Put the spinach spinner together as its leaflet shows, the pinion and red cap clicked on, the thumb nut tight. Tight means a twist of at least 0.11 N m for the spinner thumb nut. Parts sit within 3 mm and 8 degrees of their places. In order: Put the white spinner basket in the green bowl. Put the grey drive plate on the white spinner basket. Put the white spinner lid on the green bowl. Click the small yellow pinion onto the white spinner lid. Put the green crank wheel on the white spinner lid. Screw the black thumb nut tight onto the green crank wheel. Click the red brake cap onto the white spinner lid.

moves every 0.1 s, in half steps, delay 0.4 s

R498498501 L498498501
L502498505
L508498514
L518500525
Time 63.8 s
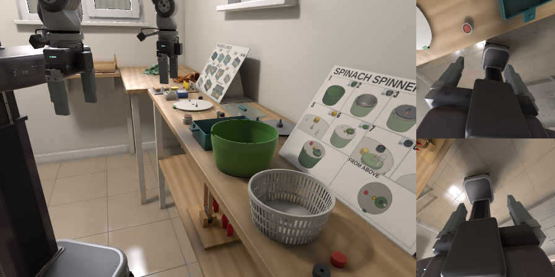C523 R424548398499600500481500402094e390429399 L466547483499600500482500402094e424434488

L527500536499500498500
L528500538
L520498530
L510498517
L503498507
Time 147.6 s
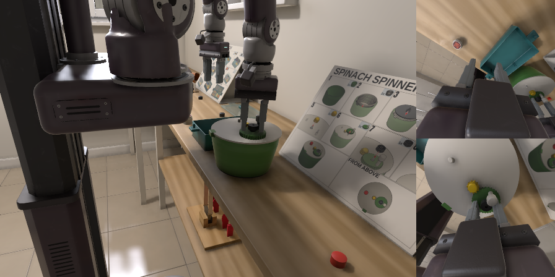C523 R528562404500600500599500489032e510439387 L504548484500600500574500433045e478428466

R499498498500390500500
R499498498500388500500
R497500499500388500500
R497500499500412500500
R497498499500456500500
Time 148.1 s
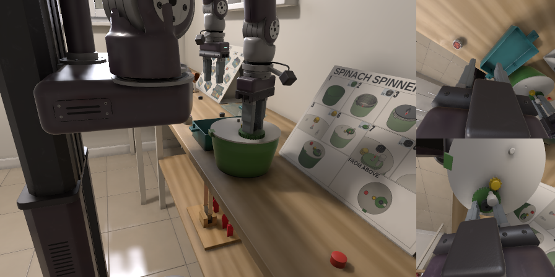C523 R528562404500600500560500580032e510439388 L504548484500600500574500433045e478428466

hold
hold
R498500496502502499468
hold
R499498498500500500500
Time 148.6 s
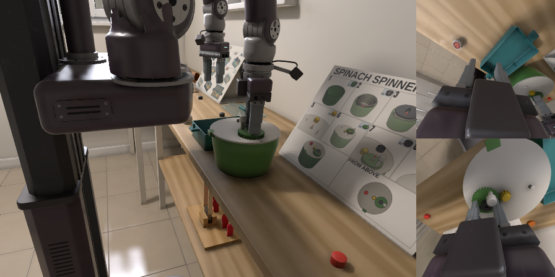C523 R528562405500600500493500600032e510439388 L504548484500600500574500433045e478428466

hold
R499500498
R499504498
hold
R497506499
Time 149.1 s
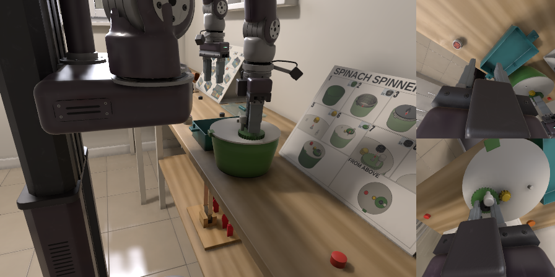C523 R528562404500600500493500600023e510439388 L504548484500600500574500433045e478428466

hold
hold
hold
R499506498500544500500
R499506498500590500500
R497506499500610500500
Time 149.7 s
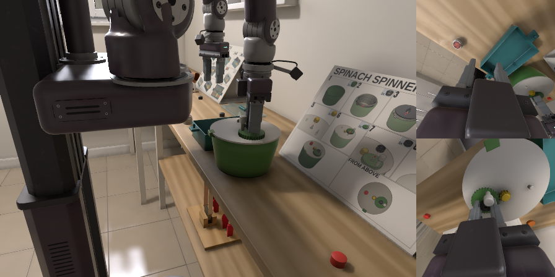C523 R528562404500600500493500600023e510439388 L504548484500600500574500433045e478428466

R497506499500608500500
R497506499503608501500
R500506500503610501500
R500506500500610500500
R500504500500610500500
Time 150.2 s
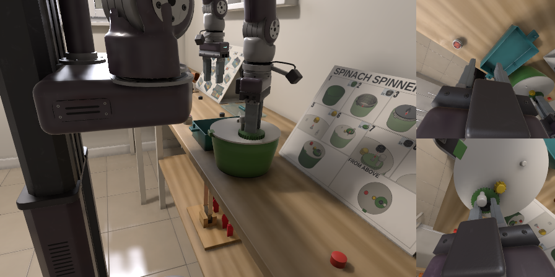C523 R528562404500600500552500585023e510439388 L504548484500600500574500433045e478428466

R500504500502610499500
R500504500502612499500
R500504500500610500500
R500504500503610501500
R502504499502608499500
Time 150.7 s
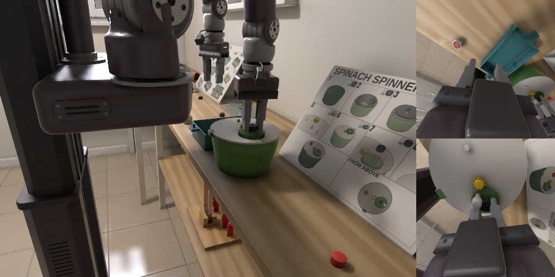C523 R527562404500600500600500503023e510439388 L504548484500600500574500433045e478428466

R502504499500610500500
R501504497500610500500
R501504497502608499500
R499504498502610499500
R499504498500610500500
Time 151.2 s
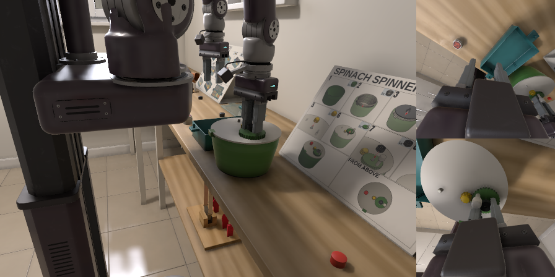C523 R527562404500600500556500417023e510439388 L504548484500600500574500433045e478428466

R498504496503608501500
R500504496503608501500
R500504496500610500500
R499504498500606500500
R498504496502594499500
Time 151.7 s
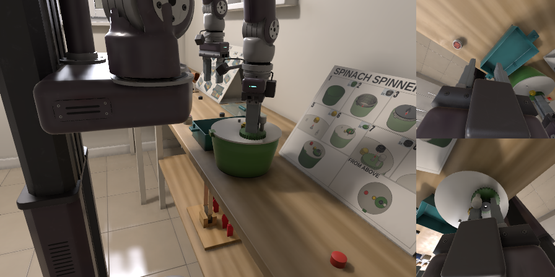C523 R527562405500600499461500408023e510439388 L504548484500600500574500433045e478428466

R498504496502582499500
R498504496500568500500
R497504497500554500500
R497504497500542500500
R498504496500536500500
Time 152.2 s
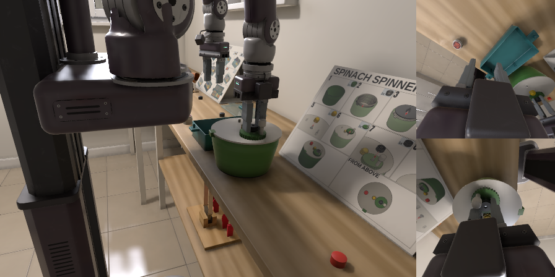C523 R528562405500600500403500476023e510439388 L504548484500600500574500433045e478428466

R498504496500522500500
hold
hold
R498504496500502500515
R498504496500502500509
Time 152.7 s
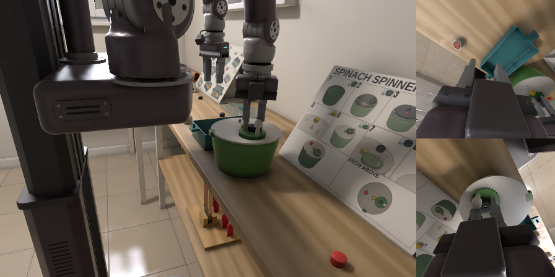C523 R528562405500600500402500518023e510439388 L504548484500600500574500433045e478428466

hold
R499498498
hold
hold
hold
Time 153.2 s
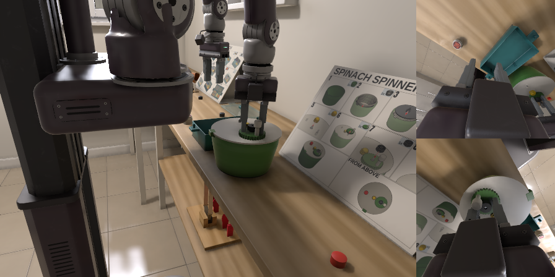C523 R528563404500600500402500520032e510440388 L504548484500600500574500433045e478428466

hold
hold
hold
R498500496
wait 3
R499486498500496500500
R501472497500494500512
R503454492500490500500
R506442484500484500500
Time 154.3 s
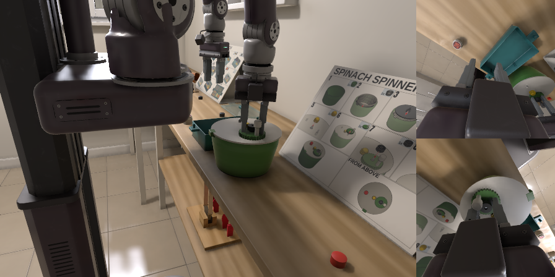C523 R528562404500600500402500520032e510440388 L504548484500600500574500433045e478428466

R512444464500478500500
R520460443500472500500
R527484420500468500500
R531506404498468501500
R535522398497468499500
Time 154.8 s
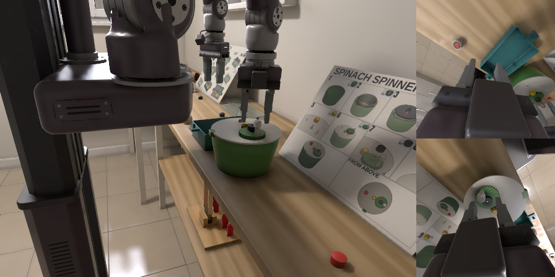C523 R529554403500600500401500512044e506434383 L504548484500600499574500433045e478428466

R536532400497468499500
R535536403497468499500
R535538403497468499500
R533538404497468497500
R535542403497468497500
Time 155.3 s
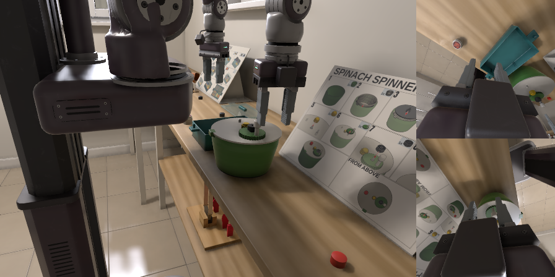C523 R536551382500600501401500484044e509431370 L504548484500600499574500433045e478428466

R536544405497468499500
R535546407497466499500
R533550413497468499500
R531554418497470499500
R524550432497474497500
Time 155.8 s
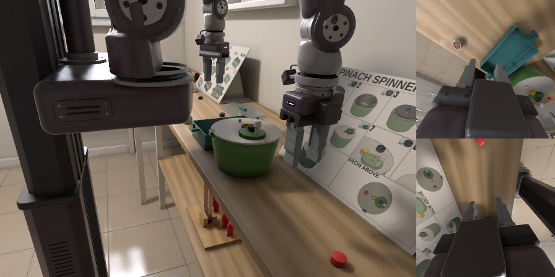C523 R545561358500600501410500456044e522438357 L504548484500600500574500433045e478428466

R519546445497478497500
R513534461497484499500
R508524474497488499500
R503512488
hold
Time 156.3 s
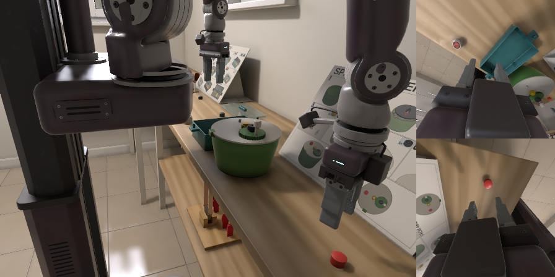C523 R554575336500600501426501433044e532451341 L505548484500600500574500433045e478428466

hold
hold
hold
hold
R498498501
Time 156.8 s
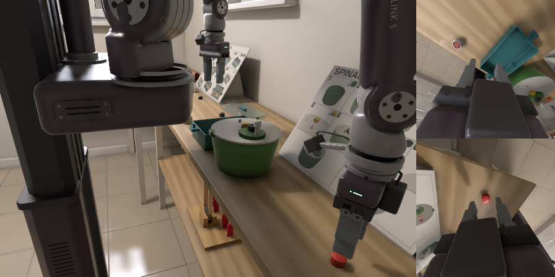C523 R556581330500600500432500427044e535457337 L504548484500600500574500433045e478428466

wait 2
R495508502
R494522505
R492536506
R494544505
R496538502
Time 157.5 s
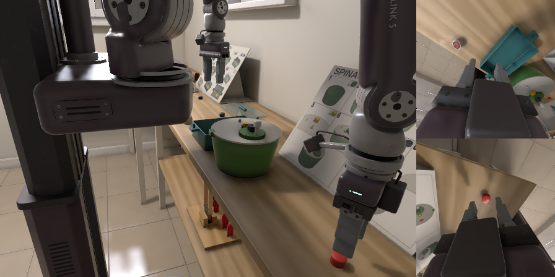C523 R556580330500600500432500427044e535457337 L505548484500600500574500433045e478428466

R496528502
R498514501
hold
hold
R497498499500500500460
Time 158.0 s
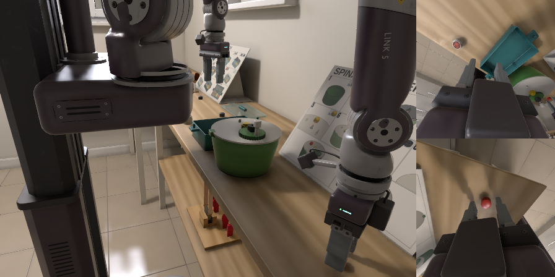C523 R555590332500600500432500427044e539465337 L505548484500600500574500433045e478428466

R497498499500500500460
R498498501500500500464
hold
hold
hold
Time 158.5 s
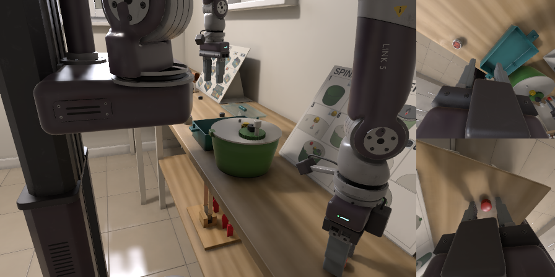C523 R555592332500600500432500427036e539467337 L504548484500600500574500433045e478428466

R497484499
R498470501500498500500
R495450504500496500500
R495434509500494500500
R492418521500492500500
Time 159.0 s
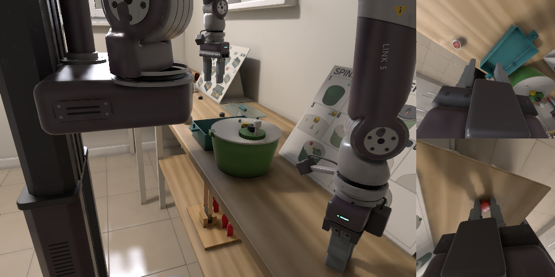C523 R555592332500600500432500427023e539467337 L504548484500600500574500433045e478428466

R486412537501490502500
R478418558501488502500
R473430576501486502500
R468444589503486501500
R467454596503488501500
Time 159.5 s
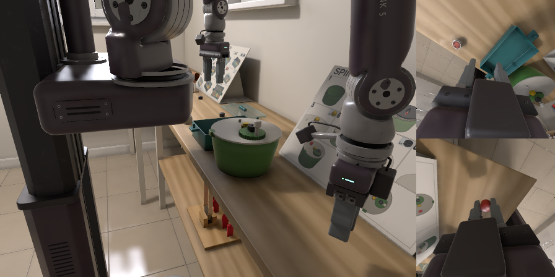C523 R554575335501600499436500423023e533454340 L504548484500600500574500433045e478428466

R464460600503488501500
R465464602503486501500
R464466600503486501500
R462468601503486501500
R463470602503488503500
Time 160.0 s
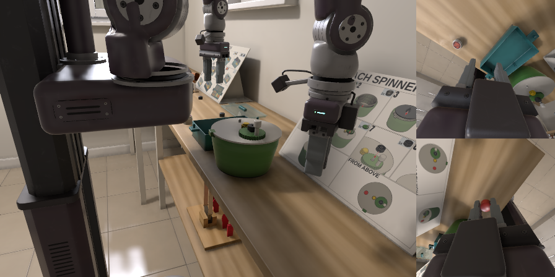C523 R547560356501600499445499417023e522438355 L504548484500600500574500433045e478428466

R461472603503488503500
R461476603503486501500
R461480603503486501500
R460486606503486503500
R461494603503486503500
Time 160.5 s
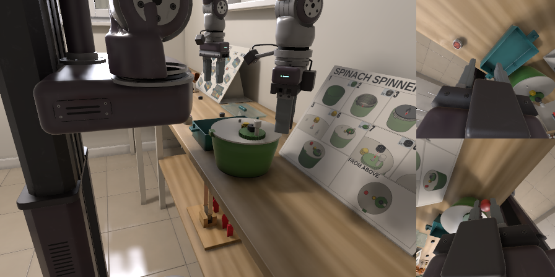C523 R538551383500600499455499411023e511432369 L504548484500600500574500433045e478428466

R461504603503486501500
R462510599503488501500
R466514584503490503500
R471518571503490503500
R479516549
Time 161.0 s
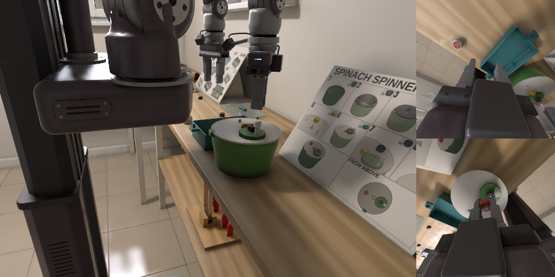C523 R529548410501600499467499406023e504431382 L504548484500600500574500433045e478428466

R484510533502496499500
R492504517
hold
hold
hold
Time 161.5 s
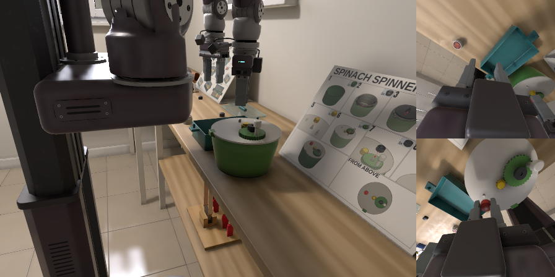C523 R522552428500600499475499403023e502437395 L504548484500600500574500433045e478428466

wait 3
R498500496
hold
R498498496
hold
R499500498
R498512496
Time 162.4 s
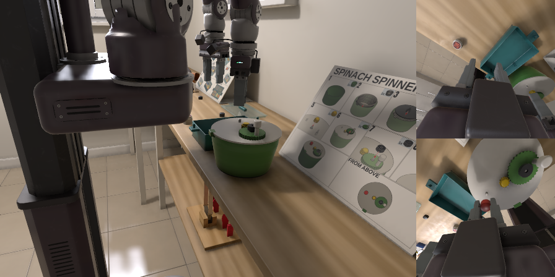C523 R522552430500600499475500403023e502437397 L504548484500600500574500433045e478428466

R499524494
R499536494
R500542496503500501500
R500532496
R500520496502504499500
R499510498502516499500
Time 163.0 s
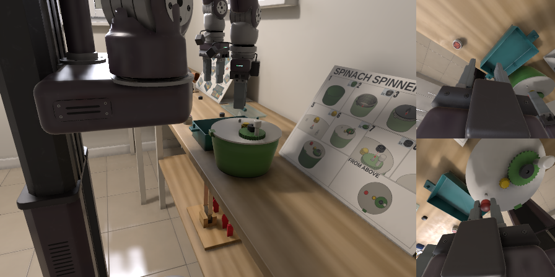C523 R522555429500600499475499403023e503439398 L504548484500600500574500433045e478428466

R497504497500526500500
R497502497500534500500
R497502497500536500500
R498502496500532500500
R499502498500522500500
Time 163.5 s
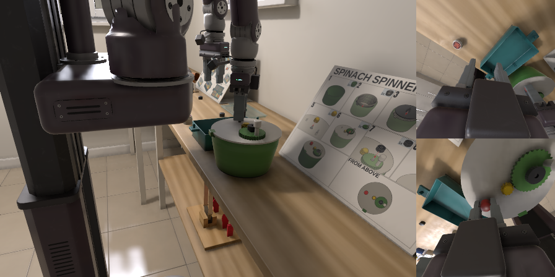C523 R522563429500600501470500404023e505444401 L504548484500600500574500433045e478428466

R499500498500512500500
hold
hold
R499504498
R499510498
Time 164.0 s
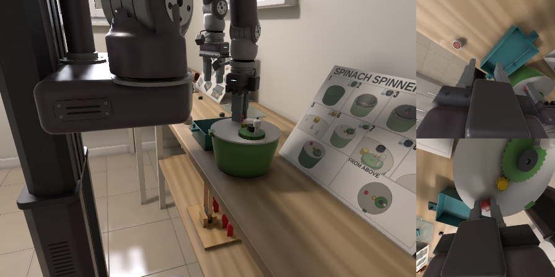C523 R522563429500600500446500416023e505444401 L504548484500600500574500433045e478428466

R497514499
R497514497
R498514496
hold
R498508496
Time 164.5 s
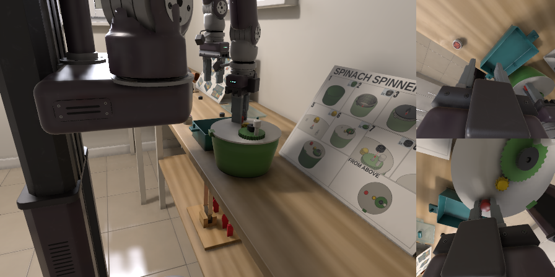C523 R522565429500600500444500417023e506445402 L504548484500600500574500433045e478428466

R498502496
R498496496
R498490496
hold
R497492499
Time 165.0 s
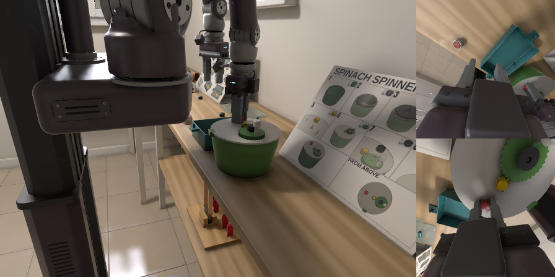C523 R522565429500600500444500417023e506445402 L504548484500600500574500433045e478428466

hold
R499496498
hold
R498500496
R497504497500496500500
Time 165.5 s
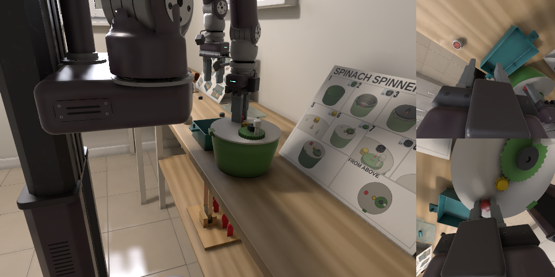C523 R522564429500600500444500417023e505444401 L504548484500600500574500433045e478428466

R495506498500496500514
R495504498500496500513
hold
hold
hold
hold
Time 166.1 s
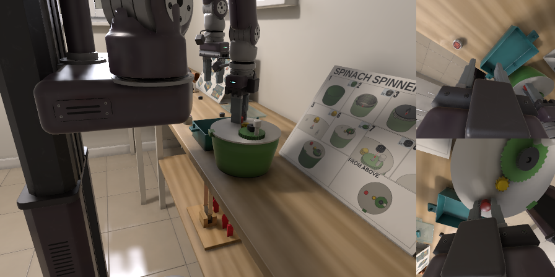C523 R522565429500600500445500416037e505445402 L504548484500600500574500433045e478428466

R499486494
R500474491500502500509
R501458484
R502446475
R509436456
R517438437
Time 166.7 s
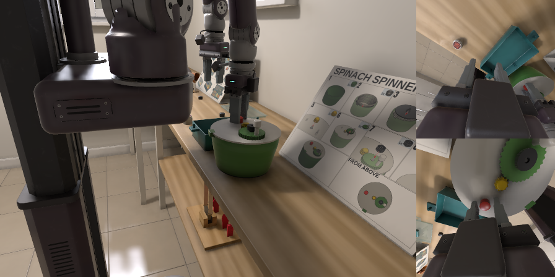C523 R522563428500600500446500416036e505445402 L504548484500600499574500433045e478428466

R525454416
R530472407
R534486401
R536494400497498499500
R537498398e509496448
